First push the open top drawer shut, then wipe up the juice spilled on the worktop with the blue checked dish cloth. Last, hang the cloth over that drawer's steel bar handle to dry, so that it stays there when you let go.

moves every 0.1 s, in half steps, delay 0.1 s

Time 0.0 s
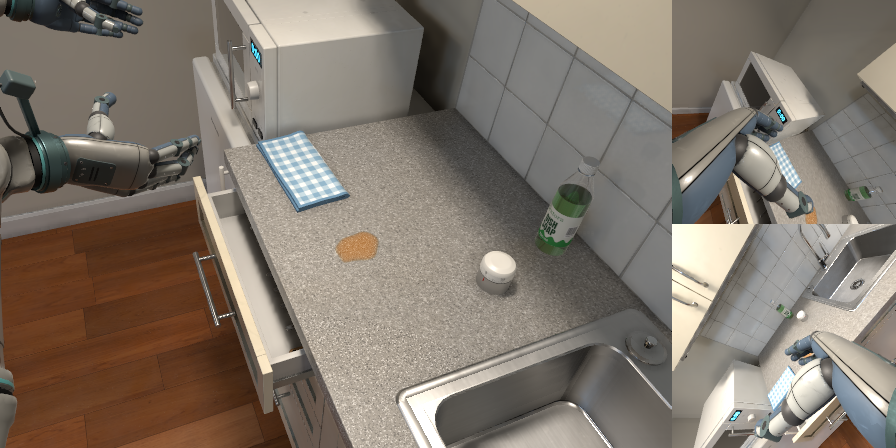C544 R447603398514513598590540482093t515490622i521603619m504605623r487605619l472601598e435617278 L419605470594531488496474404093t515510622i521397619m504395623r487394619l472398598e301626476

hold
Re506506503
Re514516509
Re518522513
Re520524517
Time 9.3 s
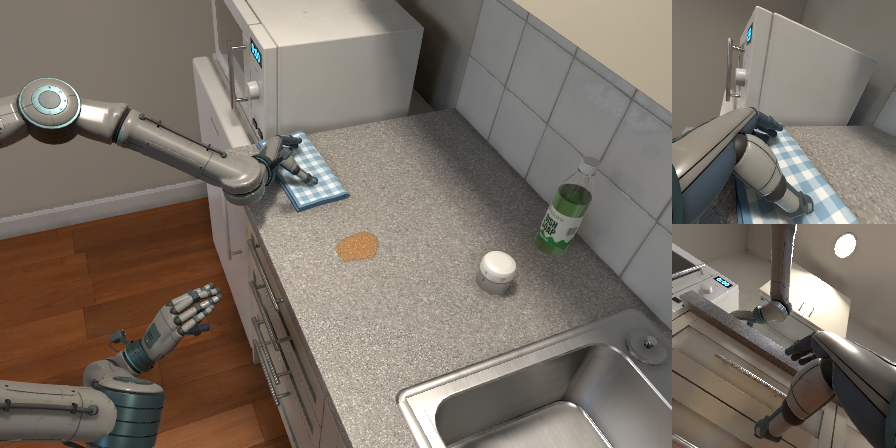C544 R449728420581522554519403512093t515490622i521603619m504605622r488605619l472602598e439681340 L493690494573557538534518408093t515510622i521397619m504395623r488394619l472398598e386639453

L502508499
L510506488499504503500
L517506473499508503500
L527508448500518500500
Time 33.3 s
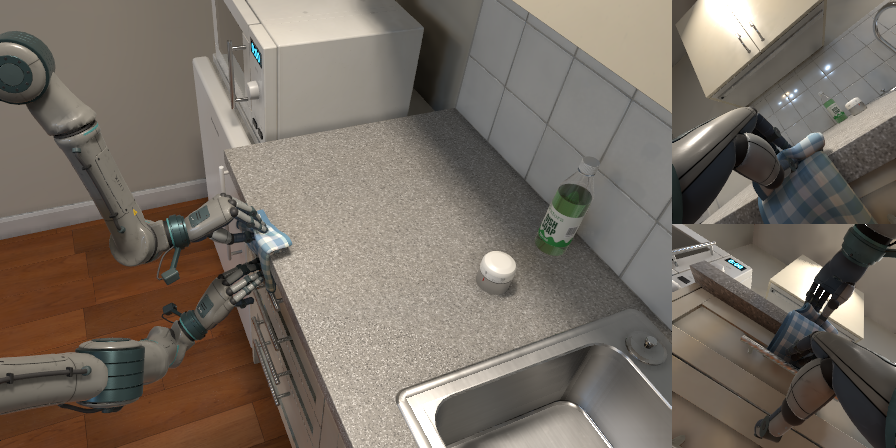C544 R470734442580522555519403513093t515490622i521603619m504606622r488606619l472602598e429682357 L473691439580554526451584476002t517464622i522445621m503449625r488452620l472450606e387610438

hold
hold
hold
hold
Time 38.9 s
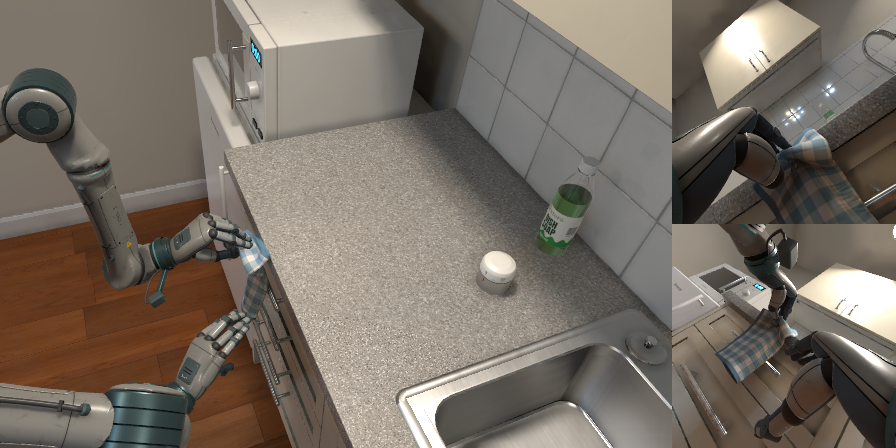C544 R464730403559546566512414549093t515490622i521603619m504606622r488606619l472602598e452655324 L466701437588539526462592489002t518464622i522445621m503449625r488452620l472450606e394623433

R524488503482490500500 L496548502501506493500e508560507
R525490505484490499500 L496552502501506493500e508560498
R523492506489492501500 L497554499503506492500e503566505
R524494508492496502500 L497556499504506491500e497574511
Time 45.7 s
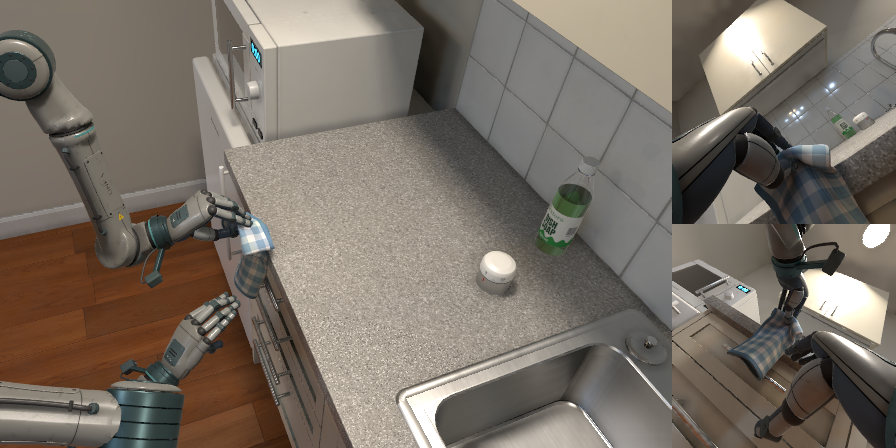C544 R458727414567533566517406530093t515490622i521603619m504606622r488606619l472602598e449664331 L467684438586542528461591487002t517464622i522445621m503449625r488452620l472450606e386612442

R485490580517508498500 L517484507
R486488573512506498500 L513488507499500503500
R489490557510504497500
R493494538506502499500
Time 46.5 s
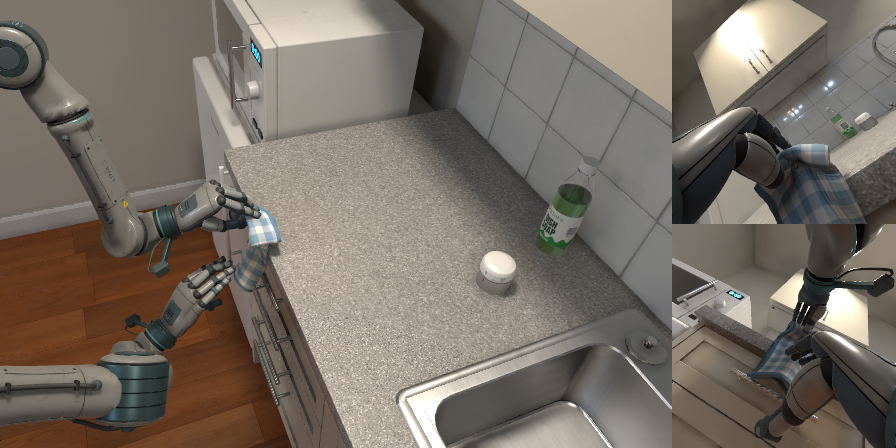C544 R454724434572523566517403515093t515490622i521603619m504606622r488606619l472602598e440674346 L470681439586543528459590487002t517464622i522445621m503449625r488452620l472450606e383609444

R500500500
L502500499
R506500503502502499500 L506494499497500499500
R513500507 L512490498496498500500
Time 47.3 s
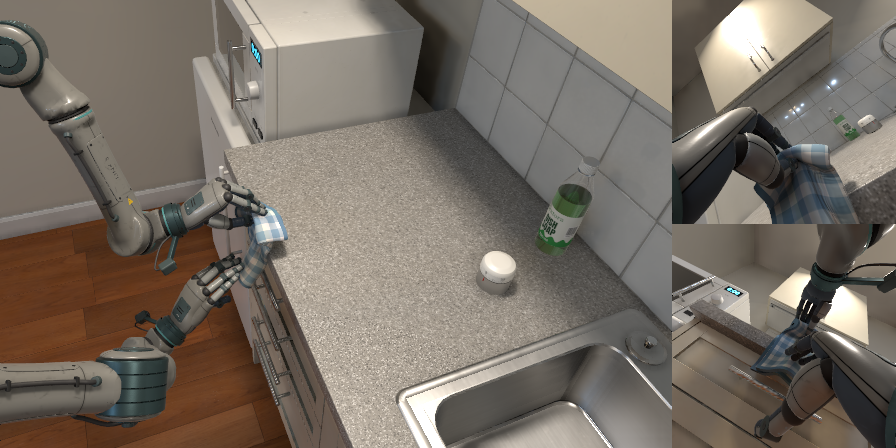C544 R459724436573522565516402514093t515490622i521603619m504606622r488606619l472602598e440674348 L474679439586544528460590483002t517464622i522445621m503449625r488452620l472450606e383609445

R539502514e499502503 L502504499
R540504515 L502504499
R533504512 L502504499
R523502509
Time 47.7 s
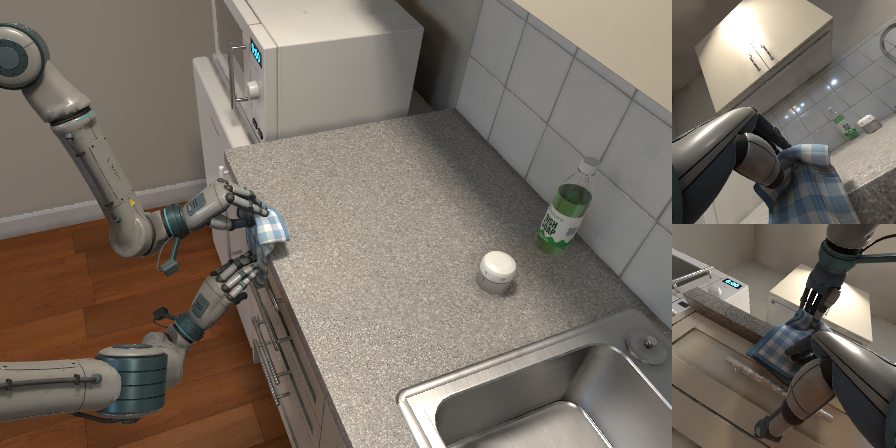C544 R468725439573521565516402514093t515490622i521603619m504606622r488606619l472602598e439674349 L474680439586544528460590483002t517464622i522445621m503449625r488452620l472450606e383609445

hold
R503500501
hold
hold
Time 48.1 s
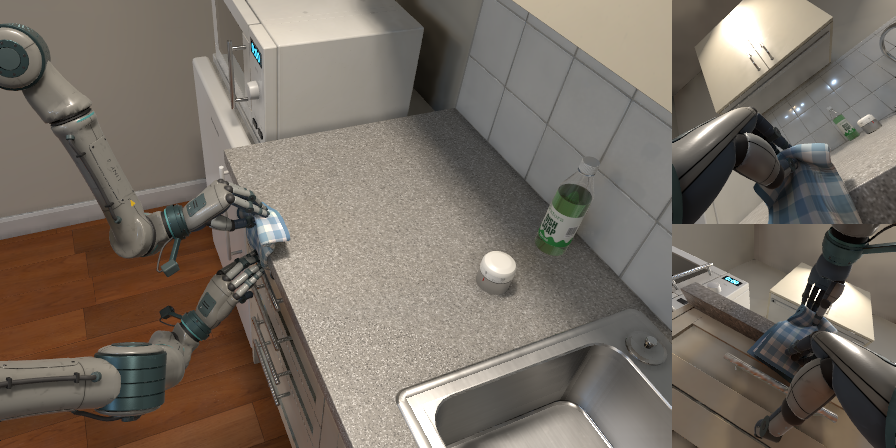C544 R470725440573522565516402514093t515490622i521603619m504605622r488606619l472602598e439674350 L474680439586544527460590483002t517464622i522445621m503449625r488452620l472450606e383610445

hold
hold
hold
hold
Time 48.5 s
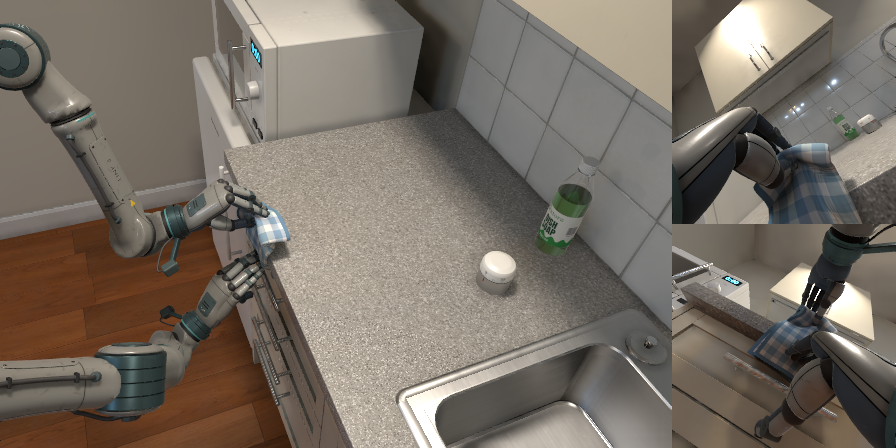C544 R470725440573522565516402514093t515490622i521603619m504605622r488606619l472602598e439674350 L474680439586544527460590483002t517464622i522445621m503449625r488452620l472450606e383610445

hold
hold
hold
hold
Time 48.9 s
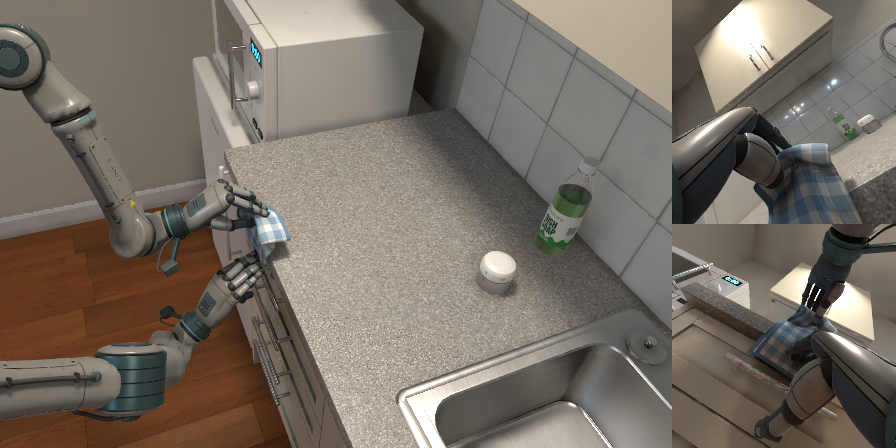C544 R470725440573522565516402514093t515490622i521603619m504605622r488605619l472602598e439674350 L474680439586544527460590483002t517464622i522445621m503449625r488452620l472450606e383610445

hold
hold
hold
R503502492498500501500 L502502495498498501500
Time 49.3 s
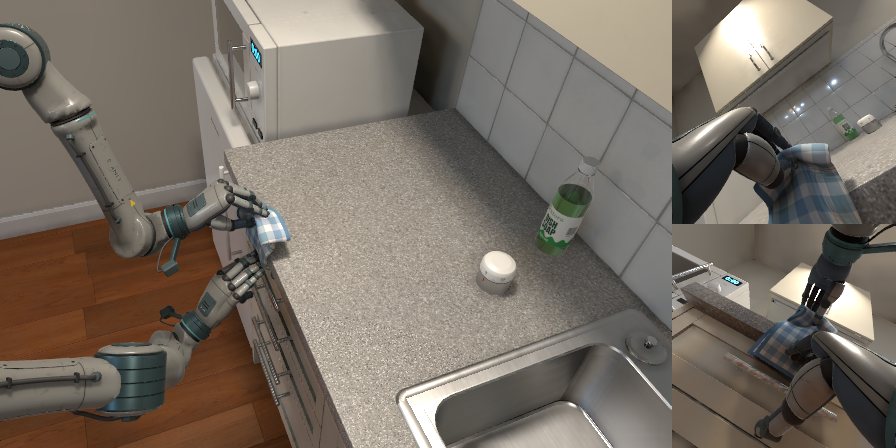C544 R470725440573522565516402514093t515490622i521603619m504605622r488605619l472602598e439674350 L474680439586544527460590483002t517464622i522445621m503449625r488452620l472450606e383610445

R505506484 L502504490497498499500
R508508480 L502508486495496498500
R507512483 L502510486495496498500
R505514488 L497514490496498497500
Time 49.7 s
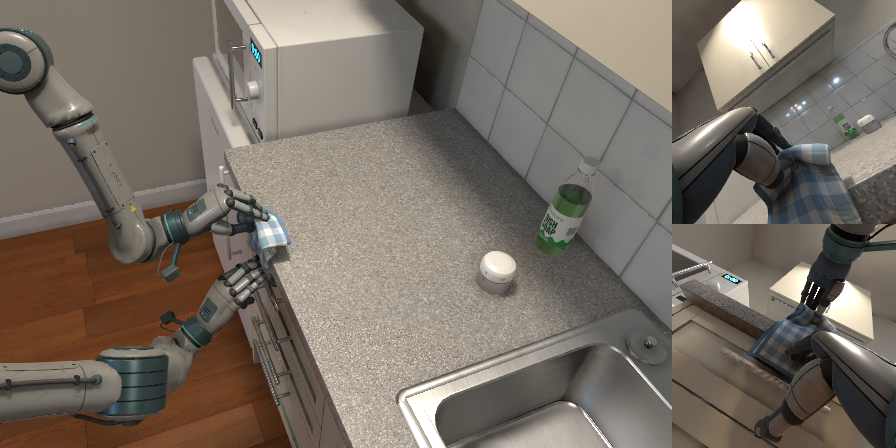C544 R471726437573522565517403515093t515490622i521603619m504605622r488606619l472602598e440674348 L475681436585544528461590479002t517464622i522445621m503449625r488452620l472450606e384611444

R503516496 L495518496
R502520499 L494522497499500498500
R502522499 L492526497498500496500
R500522500 L492528497500498496500
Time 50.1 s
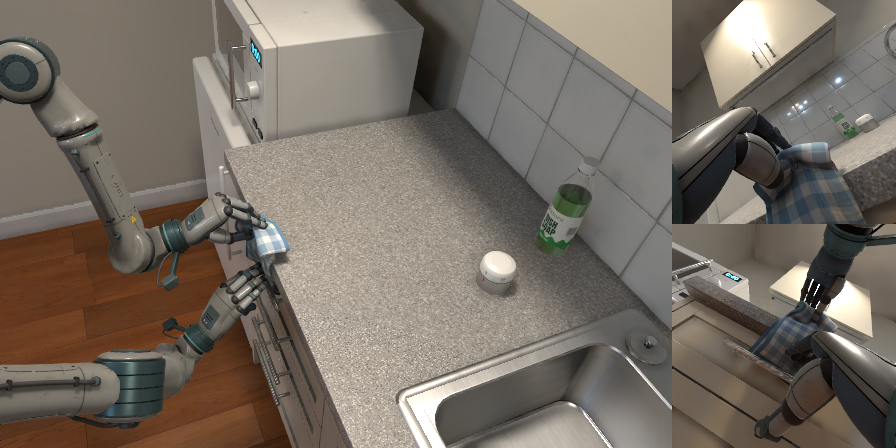C544 R472730435573522565516403515093t515490622i521603619m504605622r488606619l472602598e439676348 L473685435586543528462590478002t517464622i522445621m503449625r488452620l472450606e387614442

R500520500 L494526497
R502516499 L495520498e508518498
R500510500 L496512500499500498500e504514503
R501504502
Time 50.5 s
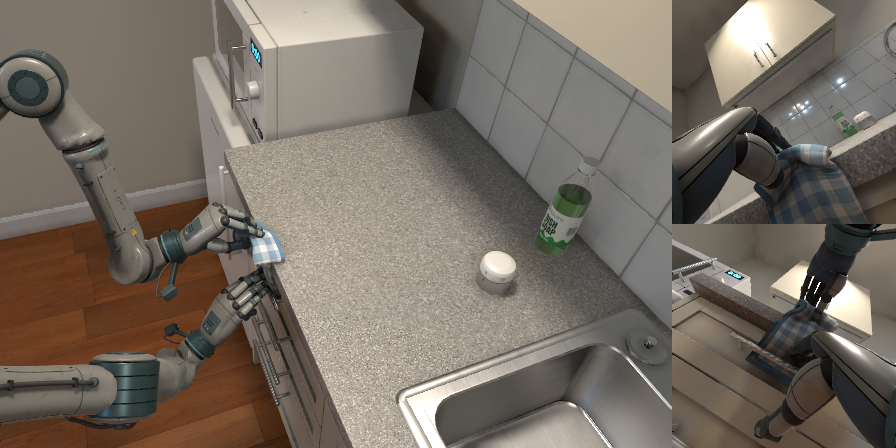C544 R472734435573522565516403515093t515490622i521603619m504605622r488606619l472602598e436679350 L472690435587541529464591478002t517464622i522445621m503449625r488452620l472450606e390618440

R500502500 L500502500
hold
hold
hold
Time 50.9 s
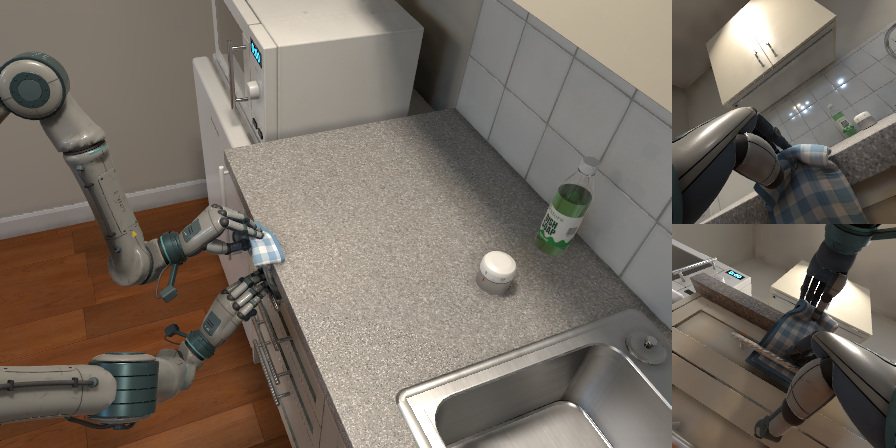C544 R472735435573522565517403515093t515490622i521603619m504605622r488606619l472602598e435680350 L472691435587541528465591478002t517464622i522445621m503449625r488452620l472450606e390619441

hold
hold
hold
hold
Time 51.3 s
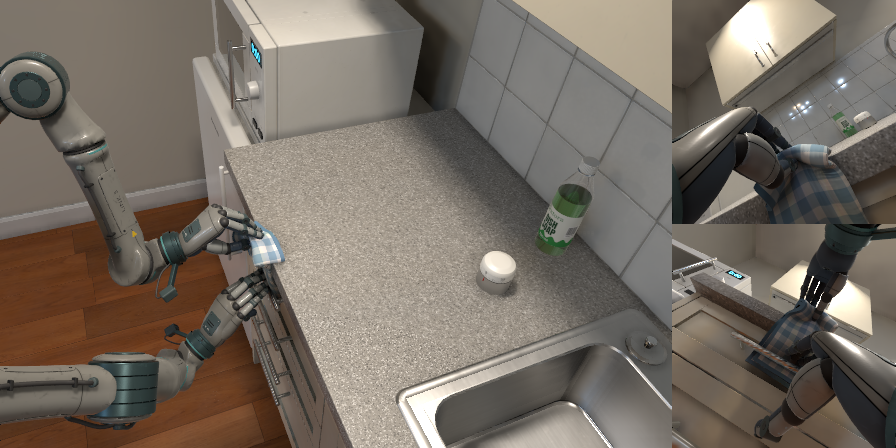C544 R472735435573522565517403515093t515490622i521603619m504605622r488606619l472602598e435680350 L472691435587541528465591478002t517464622i522445621m503449625r488452620l472450606e390619441

hold
R494500497
R486502494
R477502491501500502500 L498502501
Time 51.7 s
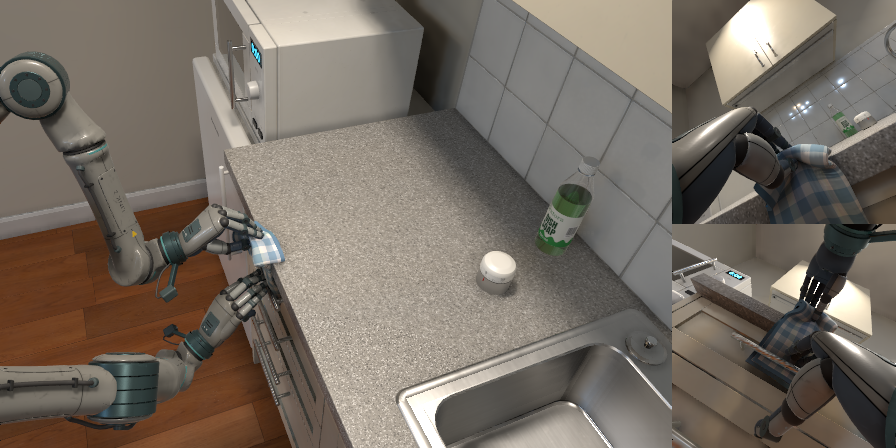C544 R471735435573523565517403515093t515490622i521603619m504605622r488606619l472602598e436680350 L472691435587541528465591478002t517464622i522445621m503449625r488452620l472450606e390619441

R471502488 L496504502
R472502481500498500500 L494508501
R474504475 L491510500
R477506469500496500500e509502477 L488514499
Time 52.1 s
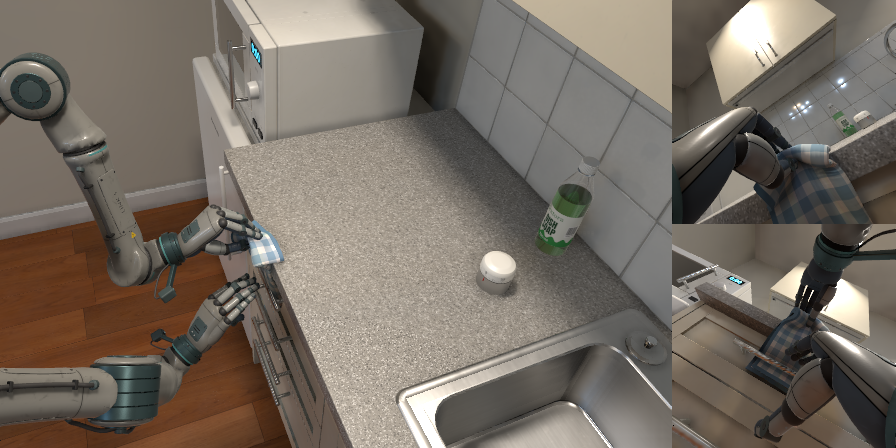C544 R465735432572523566517403515093t515490622i521603619m504605622r488606619l472602598e437679348 L471692435587541528465591478002t517464622i522445621m503449625r488452620l472450606e390619440

R480506465500494500500e510500472 L489520501
R488504455497490499500 L490526503501500497500
R496504448495488498500 L494528505501502497500
R504502451492490497500 L496526505501502497500
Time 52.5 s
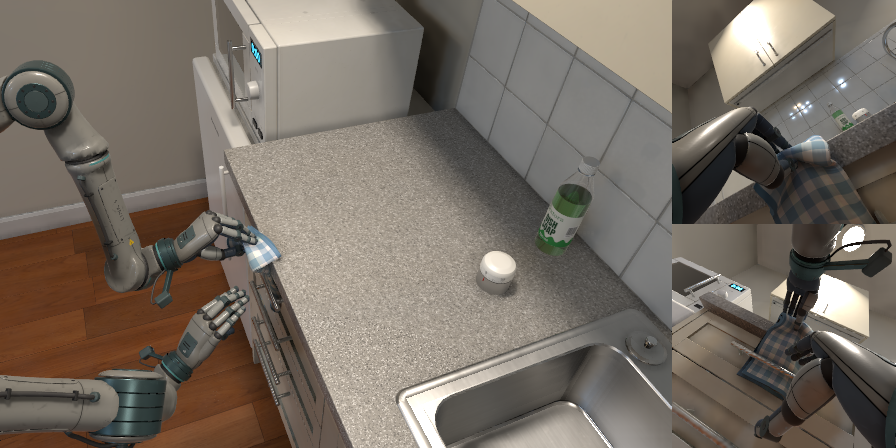C544 R461736423568524569516403518093t515490622i521603619m504605622r488606619l472602598e440678342 L469696435587540528465591478002t517464622i522445621m503449625r488452620l472450606e391622439

R505502461492490497500 L497520504
R504500478 L496512502
hold
R500500500 L500500500500502500500
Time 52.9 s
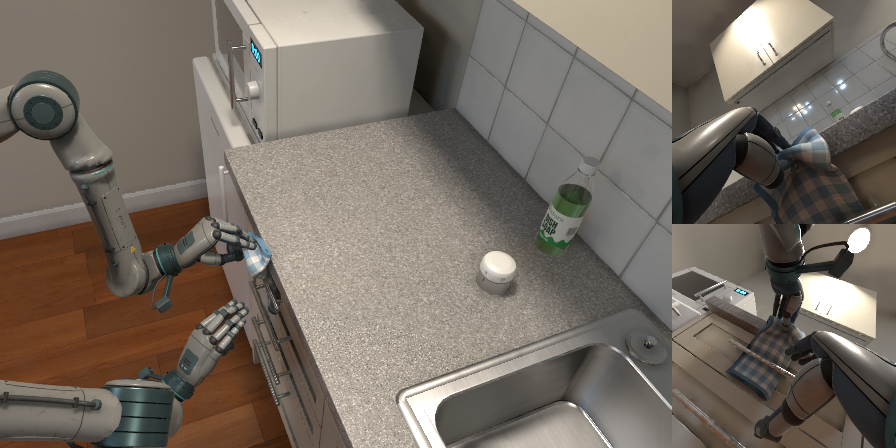C544 R461737416564526572514404523093t515490622i521603619m504605622r488606619l472602598e444674337 L468700436588539528466592478002t517464622i522445621m503449625r488452620l472450606e393626438

hold
hold
hold
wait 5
R505496488496498500500 L498504501
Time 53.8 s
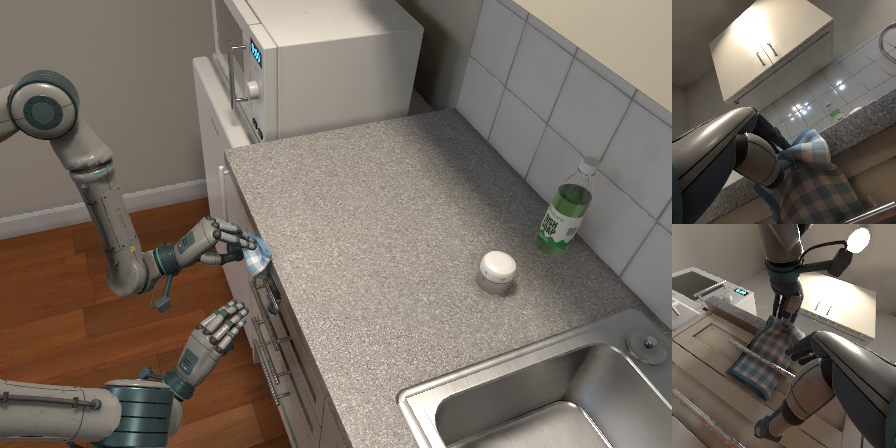C544 R462737416565526572514404523093t515490622i521603619m504605622r488606619l472602598e444675337 L468700436588539527466592479002t517464622i522445621m503449625r488452620l472450606e393626439

R511492474491498500500 L499510503502500499500
R517486459487496500500 L496518502504502498500
R519482450480494501500 L495524503504504498500
R519480454478492500500 L495526503504506498500
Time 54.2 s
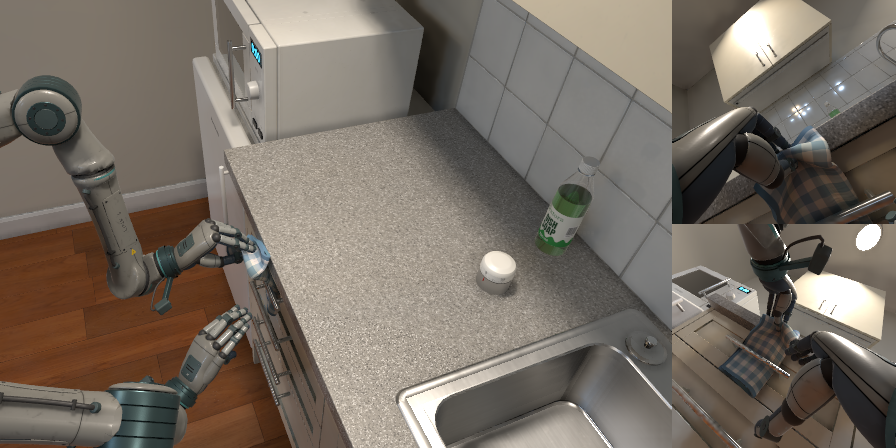C544 R464735409563532571513406531093t515490622i521603619m504605622r488606619l472602598e447669332 L468703436589538526466592481002t517464622i522445621m503449625r488452620l472450606e393628438

R515480465478492500500 L494530501505506497500
R515480481478492500500 L494538501504506495500
R514482493478490500500 L494544501504508495500
R519482501478490500500 L495548503506508495500
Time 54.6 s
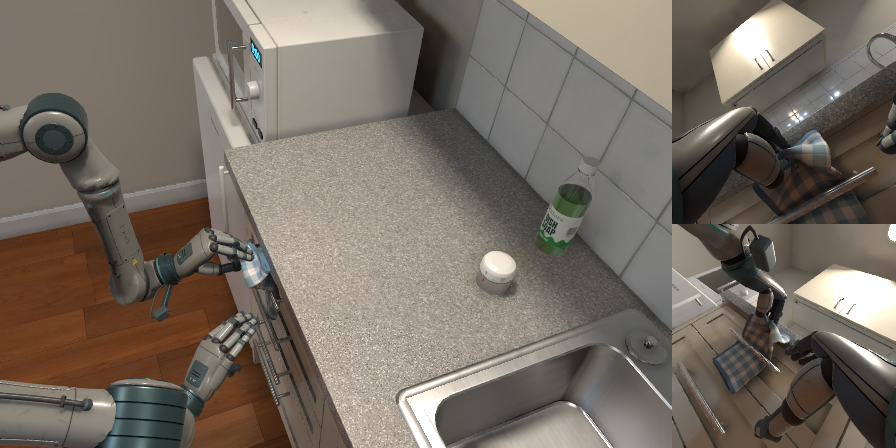C544 R467731403558544568511413547093t515490622i521603619m504605622r488606619l472602598e452656326 L467710437591535523468594485002t517464622i522445621m503449625r488452620l472450606e395635436

R522482504478490500500 L495550503506508495500e501562497
R523486509480492501500 L496552500507508492500e494566505
R523490513487494500500 L496550502507506492500e487568514
R521496523494498501500 L499542503505506493500
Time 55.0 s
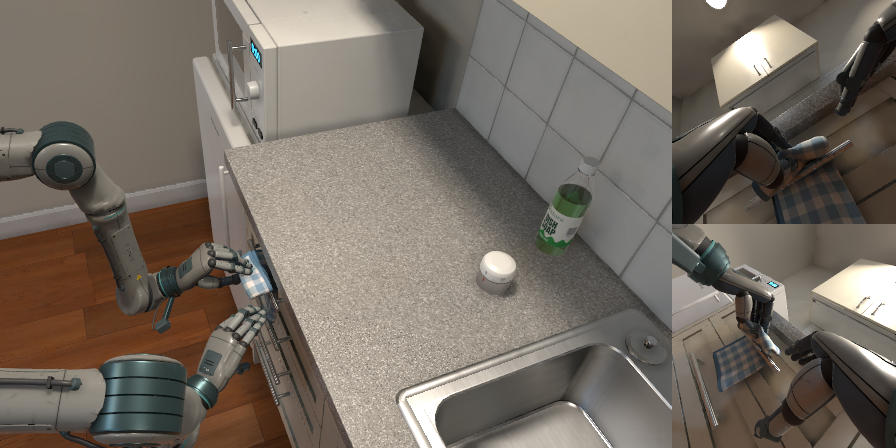C544 R472728404554555564508421561093t515490622i521603619m504605622r488606619l472602598e454643326 L466721437594528519473596492002t518464622i522445621m503449625r488452620l472450606e395648435

R518498534 L499532503505506493500
R513502543 L499518498
R512500550
R512500550
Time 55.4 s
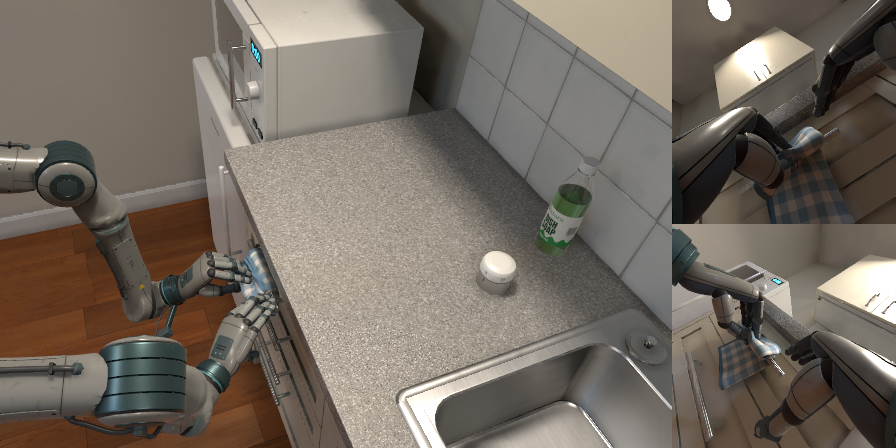C544 R476728412553556563508422562093t515490622i521603619m504605622r488606619l472602598e453642331 L466726437596524517476597496002t518464622i522445621m503449625r488452620l472450606e393658435

R511500546
R506500537
R504500525
R502500512
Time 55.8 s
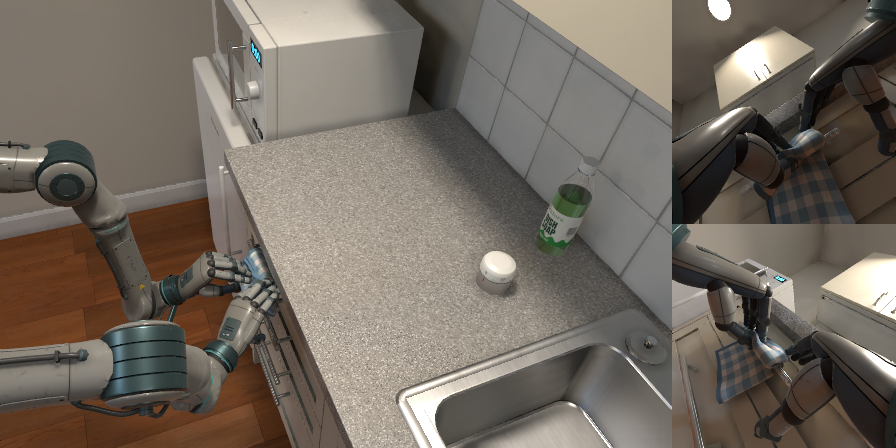C544 R477728421553556563508422562093t515490622i521603619m504605622r488606619l472602598e452643337 L466726437596524517476597496002t518464622i522445621m503449625r488452620l472450606e393658435

hold
hold
hold
hold
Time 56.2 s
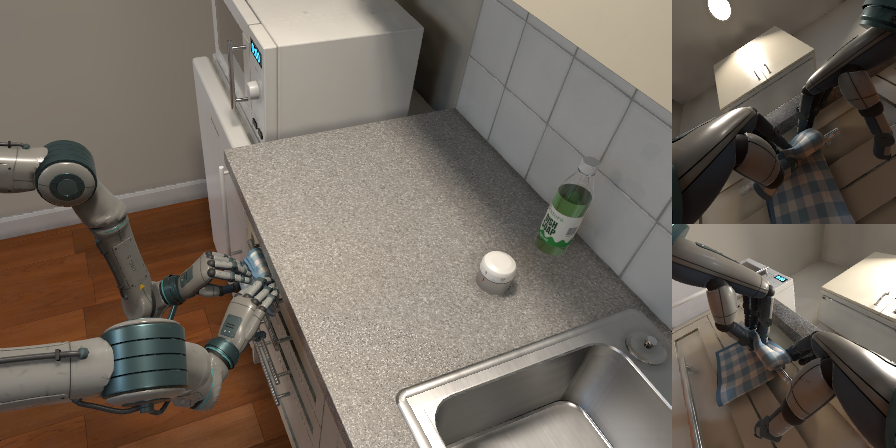C544 R478728422553556563508422562093t515490622i521603619m504605622r488606619l472602598e452644338 L466726437596524517476597496002t518464622i522445621m503449625r488452620l472450606e393658435

hold
R500504500
R500512500
R500516500
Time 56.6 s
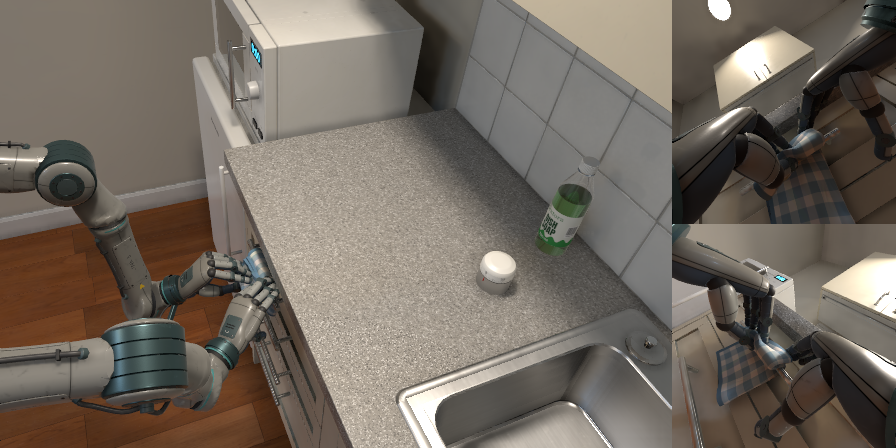C544 R478728422553556563508422562093t515490622i521603619m504605622r488606619l472602598e452644338 L466726437596524517476597496002t518464622i522445621m503449625r488453620l472450606e393658435

R500518500
R500516500
R500510500
hold
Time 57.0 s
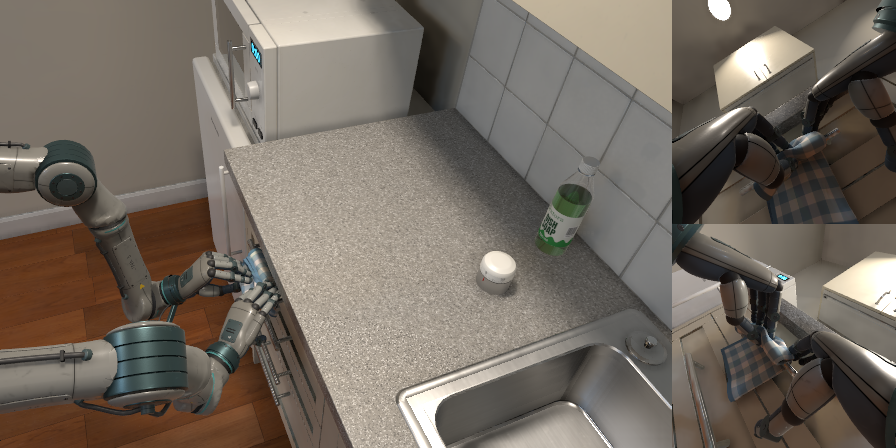C544 R478732422553556564508422562093t515490622i521605619m504605622r488606619l472602598e451647339 L466726437596524517476597496002t518464622i522445621m503449625r488453620l472450606e393658435

R500500500
Ri500498501
hold
Ri500498501
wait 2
Ri500497501
R500502500
Lt503465480i497523489m502512493r500497500l499498501
R500504500 Lt500484492i499507498m501498498r499489501l498491502
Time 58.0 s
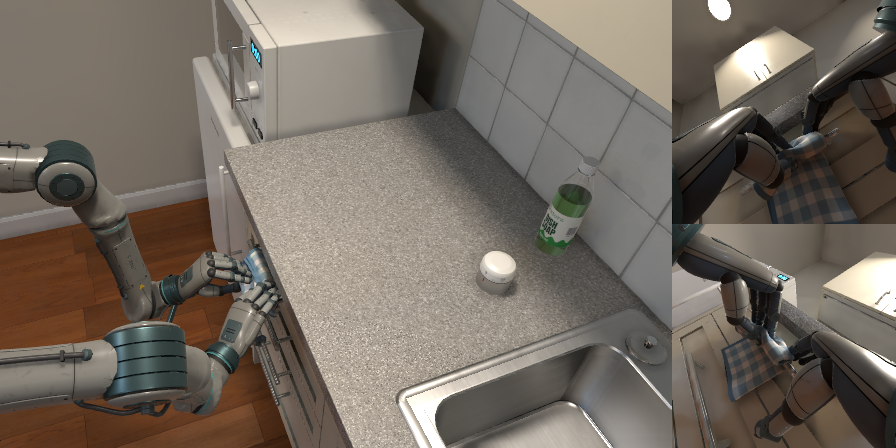C544 R478732422553556564508422562093t515490622i521604619m504605622r488606619l472602598e451647339 L466726437596524517476597496002t518464622i522445621m503449625r488452620l472450606e393658435

Lt498507499i499487502m500482499r499478501l499479502
Ri501497501 Lt497516500i499482502m499480499r500477500l500479501
Lt497518500i498479501m500483499r501484499
Lt499513501i499488500m500489499r501491498l501492499
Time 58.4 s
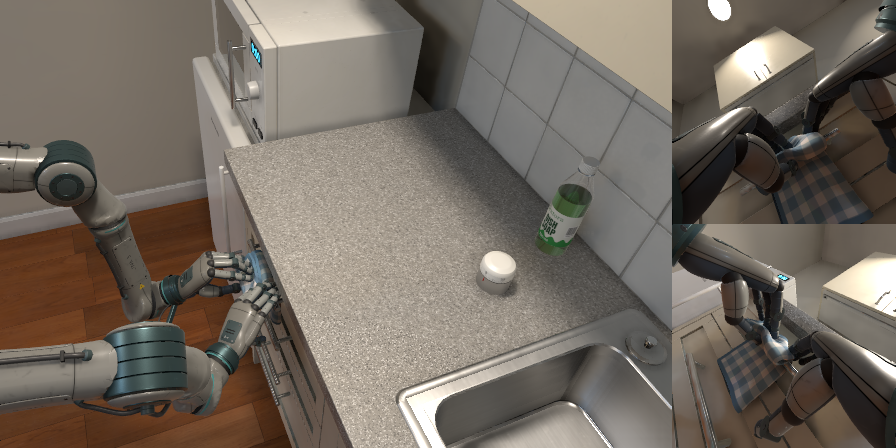C544 R477732422553556564508422562093t515490622i521604619m504606622r488606619l472602598e451647339 L466726437596524517476597496021t516470621i522434623m504434624r487433621l471431608e393658435

Lt500504500i500497499m500496499r500496499l501495499
Li501502499
Lt501484498i500499500m500508500r500504500l501503500
Ri500496501 Lt502476495i500502500m500510499
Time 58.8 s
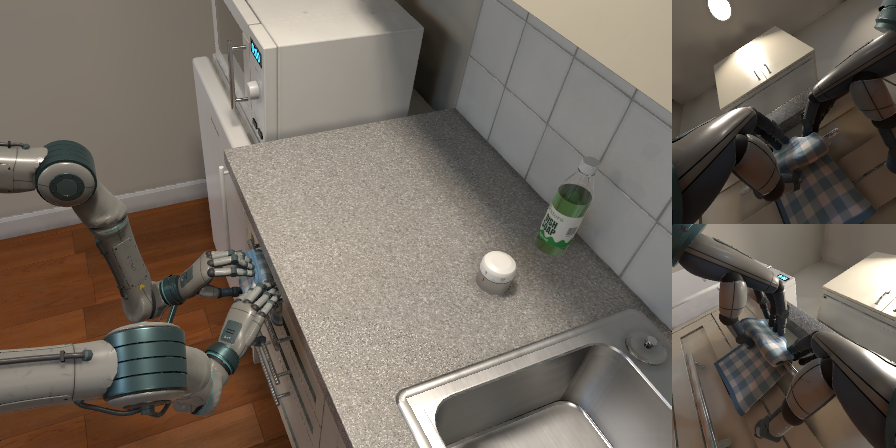C544 R477732422553556564508422562093t515490622i522604619m504606622r488606619l472602598e451647339 L466726437596524517476597496042t515481622i521424623m504424623r487424619l472423607e393658435

L497504499501500502500t501483496i499500500m500506499r500501501l500501500
L492512497500500504500t499508502i500493500m500491501r500490501l499491499
L487518496499500507500t499529504i500484499m500480502r500482501l500485497
L483522493498500510500t499533503i501483499m500476501r500482500l500482495
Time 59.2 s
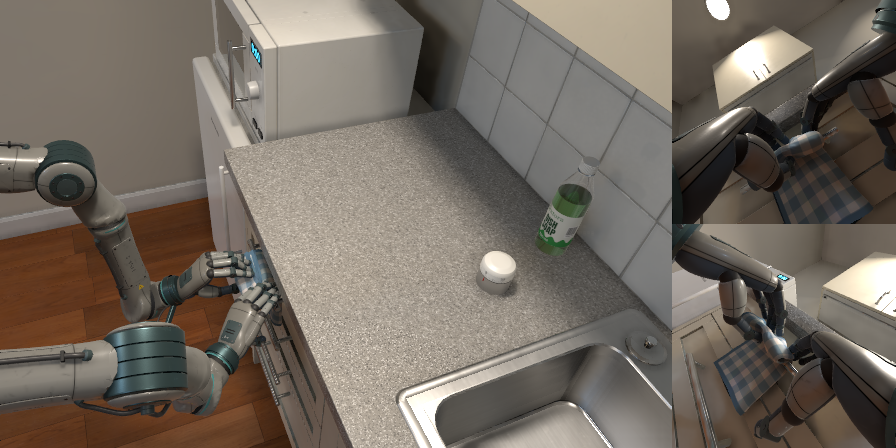C544 R477732422553556564508422562093t515490622i521604619m504606622r488606619l472602598e451647339 L465727436595525517475597496023t516464619i521423623m504430622r488424620l472423607e393658435

R502502499i500496501 L477524494497500511500t500525500m500483499r500487499
Ri500495501 L467522497498500513500i500495499
Ri500494501 L451516501497500515500
Ri500493502 L436508506498500517500
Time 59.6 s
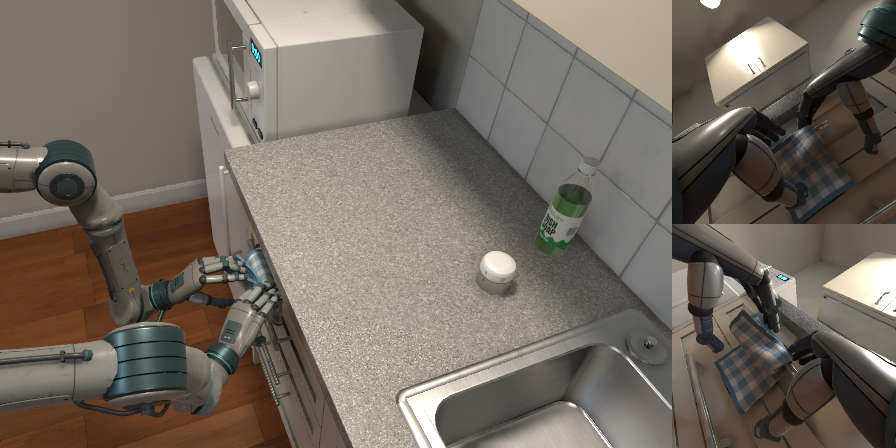C544 R477732422553556564508422562093t515490622i522604618m504606622r488606619l472602598e451647339 L459732435593533517467594494077t515498622i521406622m504406623r488406620l472406602e393658436

Ri499491503m500499501 L428502513498500517500
Ri499490503 L427498516498500517500
R503504501i499489503 L438498514496500513500e498476514
Ri500488503 L457500509497500508500
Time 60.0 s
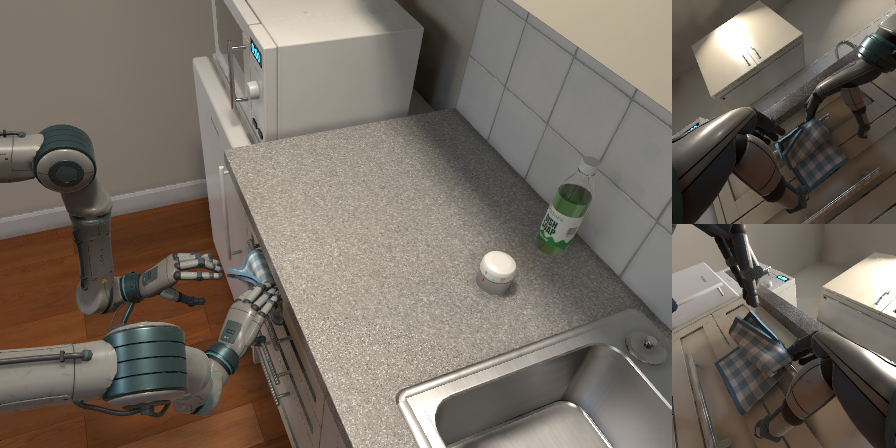C544 R477732422553556564508422562093t515490622i521602619m504605623r488606619l472602598e451647339 L444733438588546516455589492079t515500622i521405622m504405623r488405619l472406602e394651438

R503504501 L476502506498500505500
hold
R504504498m501500499 L501500502
hold
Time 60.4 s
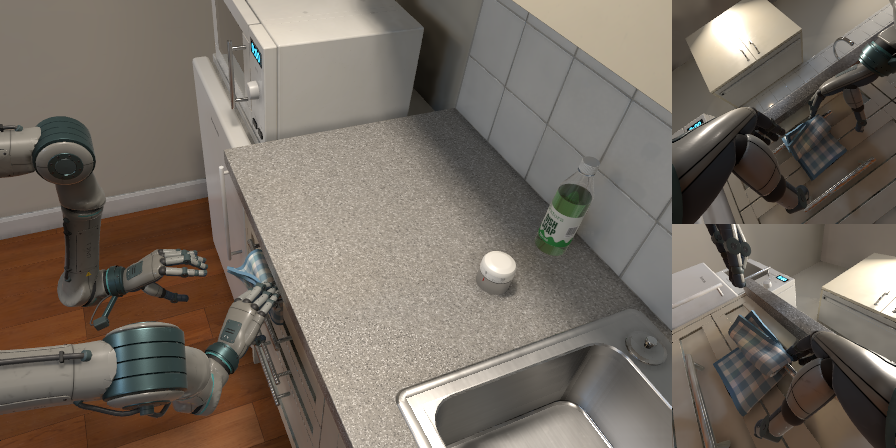C544 R477731422553555564508421561093t515490622i521600620m504605623r488606619l472602598e451647339 L437734439585550515451587491079t515500622i521405622m504405623r488405619l472406602e394649439

hold
R503504501i499490502
hold
R502502499m499500501 L502502499
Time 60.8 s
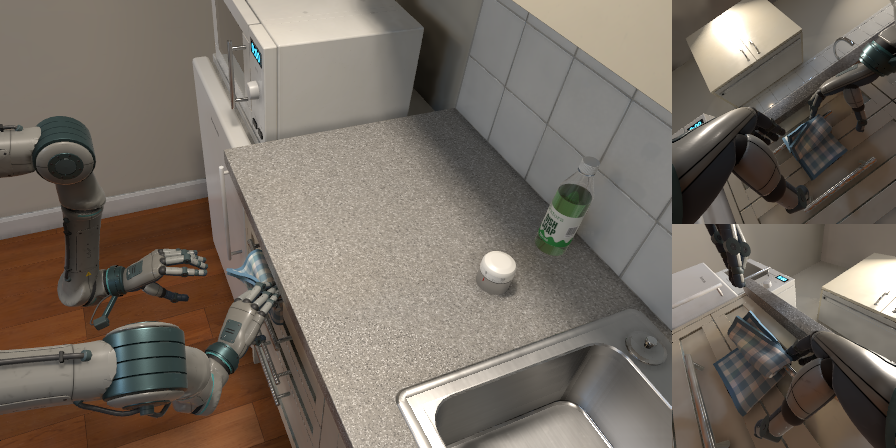C544 R477731422553555564508421561093t515490622i521599620m505605622r488606619l472602598e451647339 L437733439585550515451587491079t515500622i521405622m504405623r488405619l472406602e394649439

hold
L503502501
hold
hold
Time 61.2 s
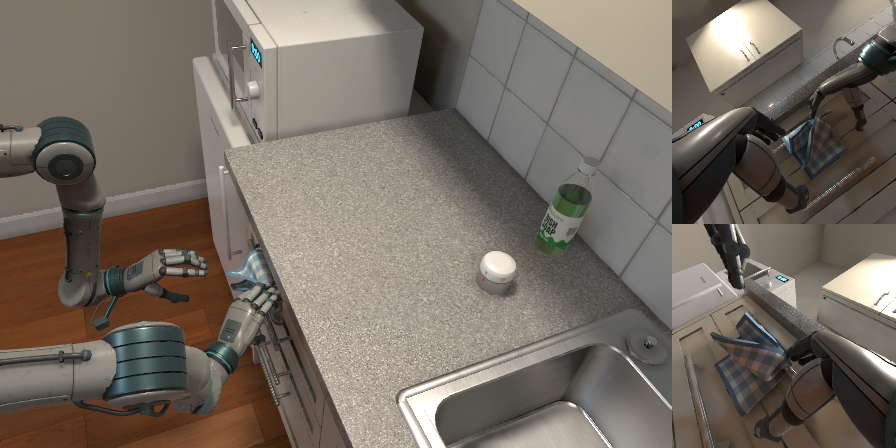C544 R477731422553555564508422562093t515490622i521598621m504605623r488606619l472602598e451647339 L437734439585550515451587491079t515500622i521405622m504405623r488405619l472406602e394649439

hold
Ri499492501
R504502500
hold
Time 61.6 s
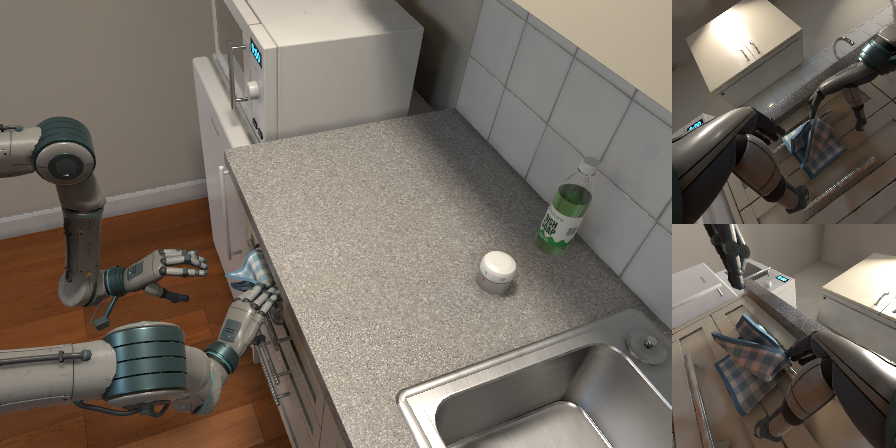C544 R477731422553555564508422562093t515490622i521597621m504605623r488606619l472602598e451647339 L437734439585550515451587491079t515500622i521405622m504405623r488405619l472406602e394649439

hold
hold
hold
hold
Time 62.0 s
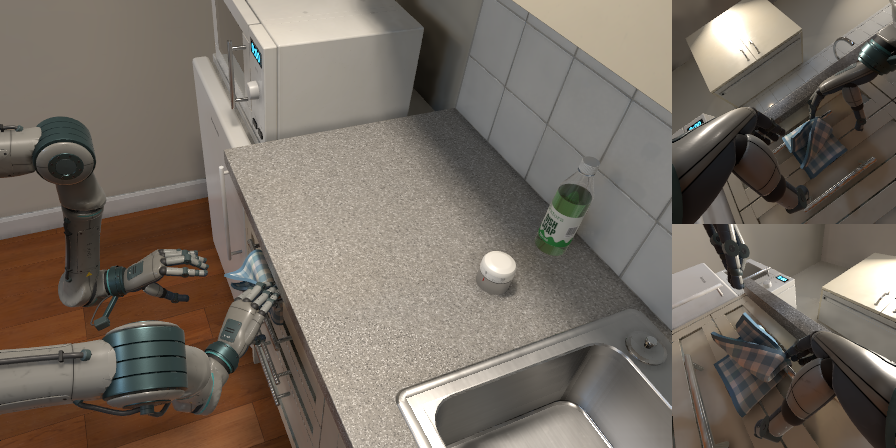C544 R477731422553555564507422562093t515490622i521597620m504605623r488606619l472602598e451647339 L437734439585550515451587491079t515500622i521405622m504405623r488405619l472406602e394649439

hold
hold
hold
hold
hold
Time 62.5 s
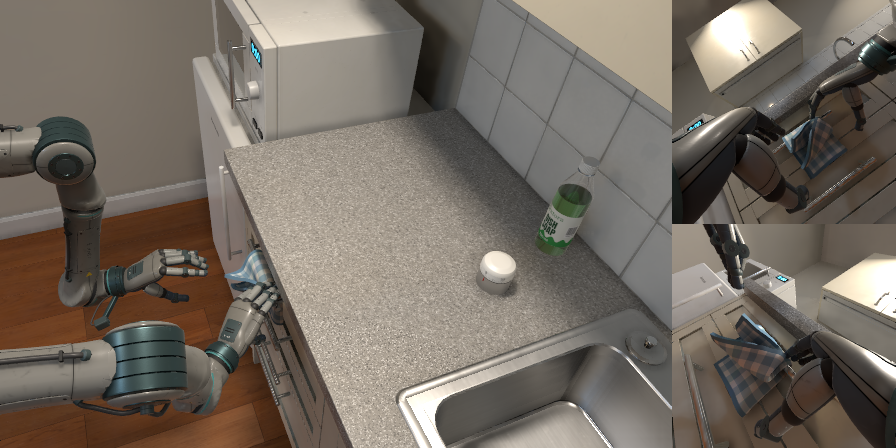C544 R477731422553555564507422562093t515490622i521597620m504605623r488606619l472602598e451647339 L437734439585550515451587491079t515500622i521405622m504405623r488405619l472406602e394649439

hold
hold
hold
Ri500493502
